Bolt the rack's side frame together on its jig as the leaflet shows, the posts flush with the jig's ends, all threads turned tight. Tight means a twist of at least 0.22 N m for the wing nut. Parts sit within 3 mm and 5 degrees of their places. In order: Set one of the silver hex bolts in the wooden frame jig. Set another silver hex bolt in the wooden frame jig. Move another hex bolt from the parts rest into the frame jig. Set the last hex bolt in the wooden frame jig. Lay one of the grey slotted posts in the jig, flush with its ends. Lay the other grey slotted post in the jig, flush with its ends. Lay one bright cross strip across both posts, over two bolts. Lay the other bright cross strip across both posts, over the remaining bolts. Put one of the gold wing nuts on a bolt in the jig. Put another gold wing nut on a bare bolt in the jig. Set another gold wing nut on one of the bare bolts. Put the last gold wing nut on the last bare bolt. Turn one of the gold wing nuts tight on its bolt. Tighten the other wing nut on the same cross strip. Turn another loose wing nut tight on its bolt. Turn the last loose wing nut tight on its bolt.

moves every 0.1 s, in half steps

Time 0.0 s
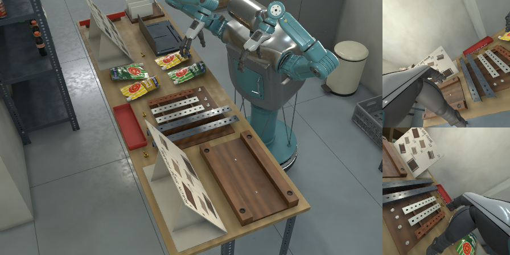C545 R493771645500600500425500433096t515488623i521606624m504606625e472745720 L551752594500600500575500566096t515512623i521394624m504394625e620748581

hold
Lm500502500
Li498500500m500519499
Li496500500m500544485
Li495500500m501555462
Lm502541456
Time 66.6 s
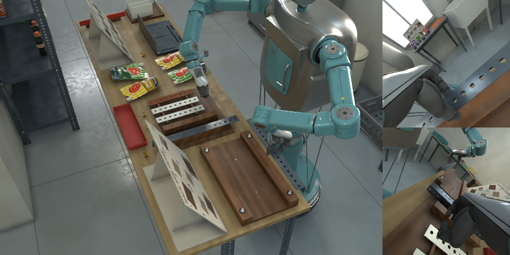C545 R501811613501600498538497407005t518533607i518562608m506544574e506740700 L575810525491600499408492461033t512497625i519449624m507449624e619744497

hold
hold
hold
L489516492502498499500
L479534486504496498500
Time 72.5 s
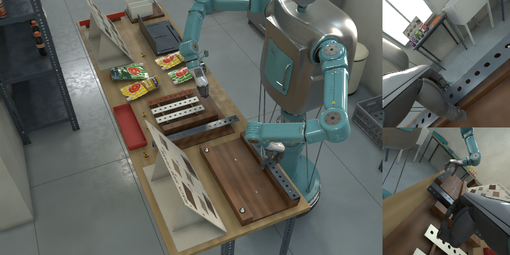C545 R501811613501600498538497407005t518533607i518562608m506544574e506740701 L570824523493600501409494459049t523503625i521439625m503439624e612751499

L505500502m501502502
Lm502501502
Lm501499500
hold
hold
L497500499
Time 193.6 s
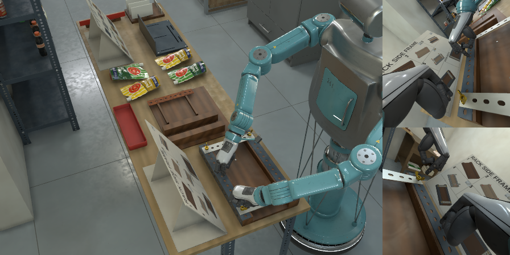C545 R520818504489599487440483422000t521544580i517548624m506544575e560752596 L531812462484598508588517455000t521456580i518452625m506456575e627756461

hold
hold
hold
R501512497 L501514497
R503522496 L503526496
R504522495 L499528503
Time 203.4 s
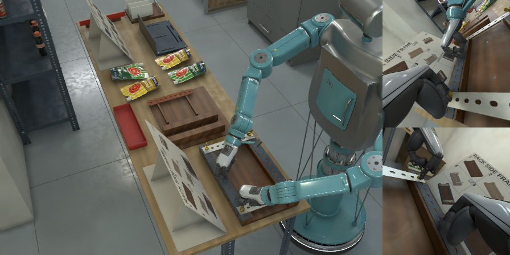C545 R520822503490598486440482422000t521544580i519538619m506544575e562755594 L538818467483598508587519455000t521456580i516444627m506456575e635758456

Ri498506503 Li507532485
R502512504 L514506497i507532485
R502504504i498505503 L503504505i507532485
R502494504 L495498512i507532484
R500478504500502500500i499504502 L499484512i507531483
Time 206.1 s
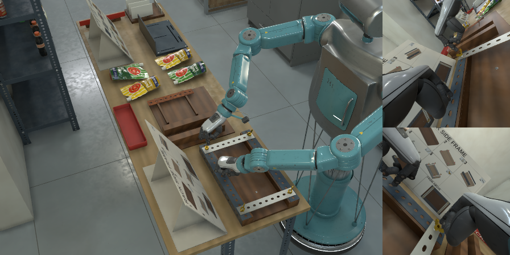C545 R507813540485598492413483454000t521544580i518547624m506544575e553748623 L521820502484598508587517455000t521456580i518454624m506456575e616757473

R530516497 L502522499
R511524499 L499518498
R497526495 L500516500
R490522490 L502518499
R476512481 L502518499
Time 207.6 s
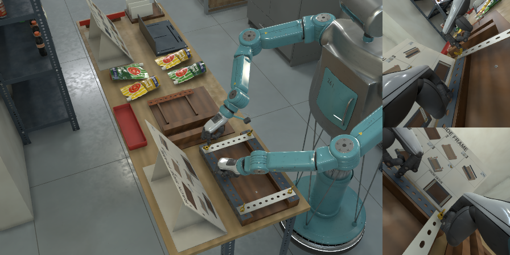C545 R508818545484598492413482454000t521544580i516553626m506544575e553751628 L520821502483598509587519455000t521456580i518455623m506456575e616759475

R503502451 Li498491503
R484502452
R470500461i500498499 Li498493502
R459502488i500498499 Li498493502
R459502513i500499500
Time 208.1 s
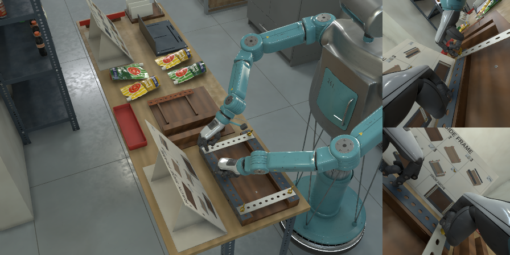C545 R504818537485599492413483454000t521544580i518544623m506544575e554752618 L520821502483598509587519455000t521456580i518454623m506456575e616759475

R472502533 Li498492503
R492502545 Li498491503
R512502548i499504501
R526504540e498492547 Li498492502
R536506517
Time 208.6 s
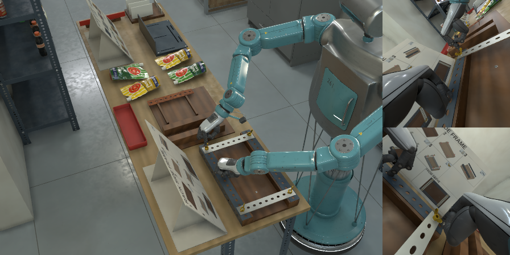C545 R505818546484598492413482454000t521544580i517548625m506544575e553751627 L520821502483598509587519455000t521456580i518455623m506456575e616759475

R537504489i500501500 Li498492503
R527504465 Li498490504
R509502452i499503501 Li498489504
R485502451 Li498492503
R468502461 Li498490503
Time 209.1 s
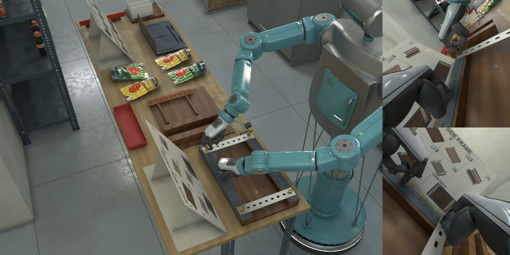C545 R508818537485599492413483454000t521544580i517546624m506544575e554752621 L521821502483598509587519455000t521456580i518454624m506456575e616759475

R458502486 Li498489503
R457502509i499504501 Li498488503
R470502529e496492518
R487502543i499504501e495490537
R507502548i499505502 Li498488503
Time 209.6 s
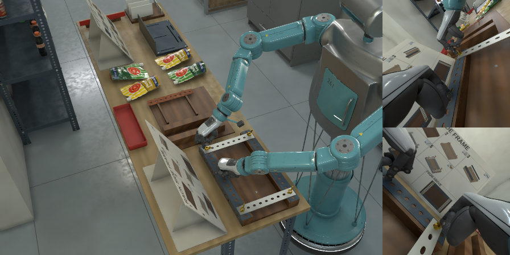C545 R502818542485598492413482454000t521544580i517549625m506544575e553751621 L520821502483598509587519455000t521456580i517453624m506456575e616759475

R523502542i499505501
R520504528i500501500
Ri500496499
hold
Ri501492498
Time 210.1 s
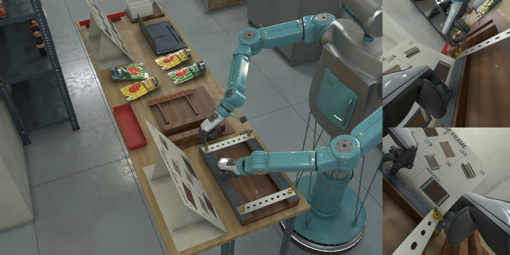C545 R505818547484598492413482454000t521544580i516554626m506544575e553751628 L520821502483598509587519455000t521456580i517452624m506456575e616759475

Ri501494498
R509504495i500496499
R526504489i500497499
R530502475
R517502459i500497499
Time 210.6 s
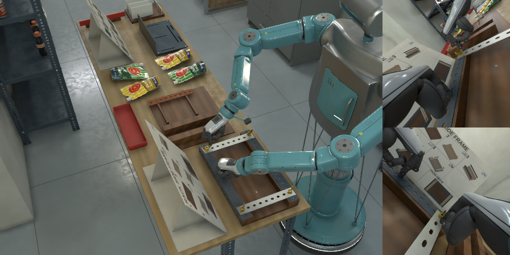C545 R510819544485598492413483454000t521544580i517548625m506544575e553752628 L520821502483598508587519455000t521456580i517452625m506456575e616759475

R497502452
R476502454
R462502471e501494459
R456502494i499502501
R462500518
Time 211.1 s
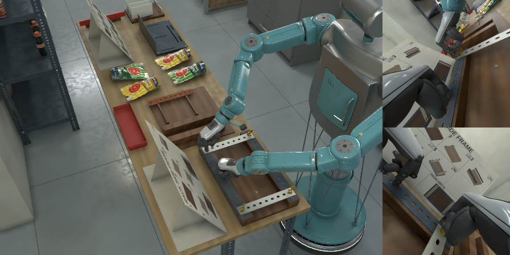C545 R504819536485599492413483454000t521544580i518544623m506544575e554752618 L521821502483598509587519455000t521456580i517452625m506456575e616759475

R475502538i499503501
R496502548i499503501
R515504549i499503501
R529504534i500502501
R540506511i500499500
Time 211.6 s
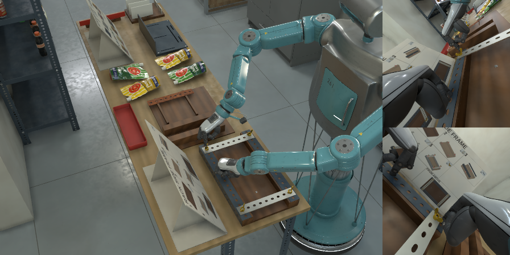C545 R506819546484598492413482454000t521544580i517552626m506544575e553752628 L520821502483598509587519455000t521456580i517452625m506456575e616759475

R534504484i500497499
R521504464e500500470 Li498490503
R502502453
R483502450i500497499
R468502465i500497499 Li498488503
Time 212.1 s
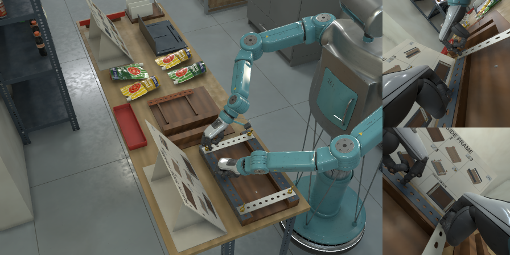C545 R508819537485598492413483454000t521544580i518545624m506544575e554752621 L520821502483598509587519455000t521456580i517451625m506456575e616759475

R457502487 Li498487503
R460502514i500502501 Li498488503
R472502533 Li498492502
R490502546i499504502 Li499495501
R510502549i499505501e497492549 Li499494501
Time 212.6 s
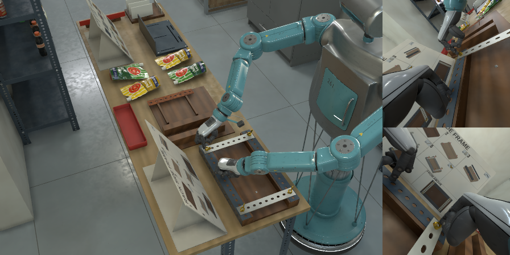C545 R502819542485598491413482454000t521544580i517549625m506544575e554752622 L520821502483598509587519455000t521456580i516447626m506456575e616759475

R525504539e498492544 Li499495501
R539504518i499501500 Li499496501
R537504489i499500500 Li499497501
R525504466 Li499498501
R507504453
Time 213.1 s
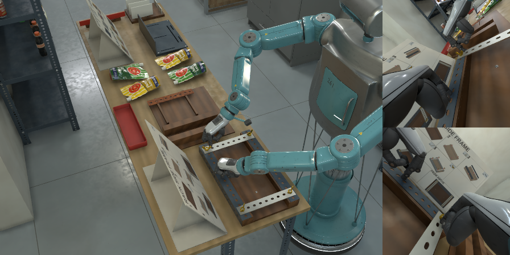C545 R509819542484598492413482454000t521544580i517549625m506544575e554752626 L520821502483598508587519455000t521456580i517448626m506456575e616759475

R487502450
R472502460i500501500 Li500499500
R465502480 Li500500499
R469502501 Li500501499
R479500511i499506502 Li500499500
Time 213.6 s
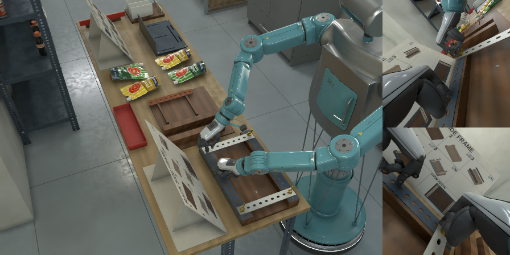C545 R504820536485599492413483454000t521543580i518544623m506544575e554753618 L520821502483598508587519455000t521456580i517450625m506456575e616759475

R484500517i498507502e497490511
R485500519i498507502 Li500499500
R487500518i499505502
hold
Ri499506502 Li499500500
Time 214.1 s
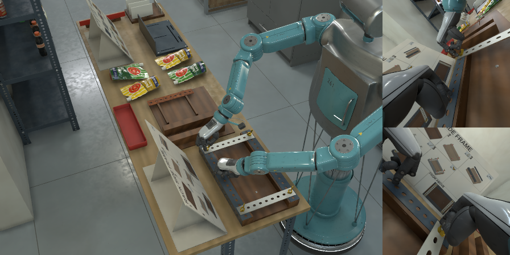C545 R503819538485598491413483453000t521544580i518547624m506544575e554752619 L520821502483598509587519455000t521456580i517450625m506456575e616759475

Li500501500
Ri498505501
R494500506 L504514500i500503499
R500500496i499504501 L504508500i500504499
R504488491 L507494501i501505498
R505470493i499504502 L510480502
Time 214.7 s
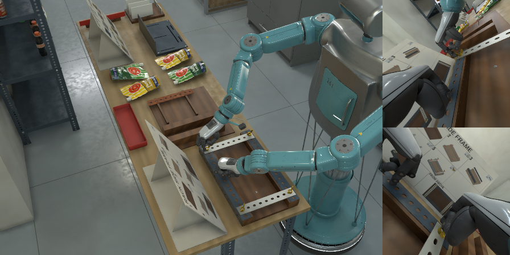C545 R503817537485598492413483454000t521544580i517551625m506544575e554752619 L521820502484598508588518455000t521456580i518454624m506456575e616758474

R522458502i500498500 L522466507i500501500e512464467
R545460517 L543468518
R574466529 L571478528
R597476534e497486549 L592486537i500498501
R611484538e500490547 L604492542
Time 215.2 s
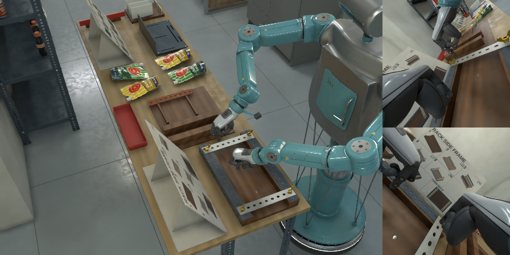C545 R518809542484598492413482454000t521544580i517549625m506544575e553747628 L534814508484598507587518455000t521456580i517453624m506456575e624748462

R616494540e503500539 L605498544
R617504542e504510529 L605504544
R616510540e506518520 L605510544
R597514532e505520509 L588510537
R567518523 L564512527
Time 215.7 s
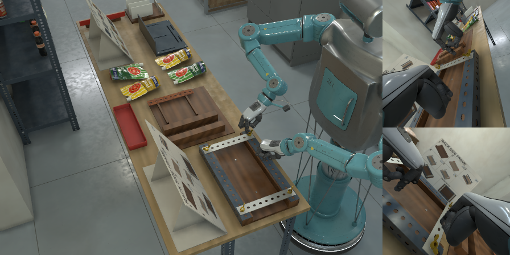C545 R549809553484598491413482454000t521544580i517549625m506544575e554750636 L563815519484598508588518455000t521456580i518453624m506456575e638754452

R536516513 L538516516
R517514507 L519516510
R508510502 L509512504
R504506500
R502504499
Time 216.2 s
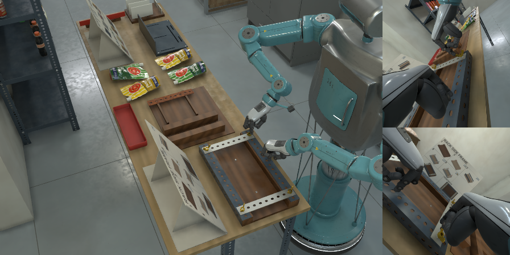C545 R552812554485598492413482454000t521544580i517549625m506544575e554752636 L567818521484598508588518455000t521456580i518453624m506456575e641757452

L500502500
hold
hold
hold
R506514506 L498512501
R509528513 L497522499
